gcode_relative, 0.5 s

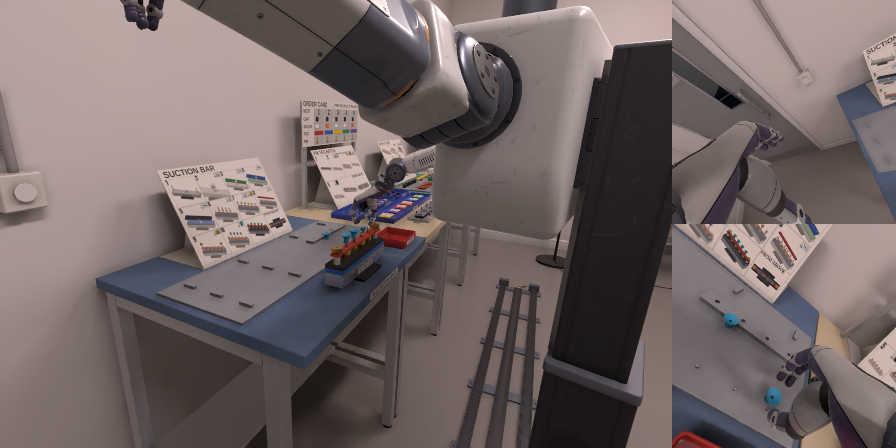R 616 -407 901, 2 1 -100, 98 19 2, 37, tips 14 21 124, 24 73 125, 6 73 125, -10 41 66, -21 39 60. L 353 353 1378, 0 0 -100, -88 -48 0, 96, tips 15 12 123, 21 -106 124, 4 -106 125, -13 -107 122, -28 -104 102. Base. Camera -115 624 1257, 62 -74 -28, -77 -64 1

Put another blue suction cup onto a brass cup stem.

T1 G91 G1 X0.2 Y-0.6 Z-13.5 A0.0 B0.0 C0.0 S37.6
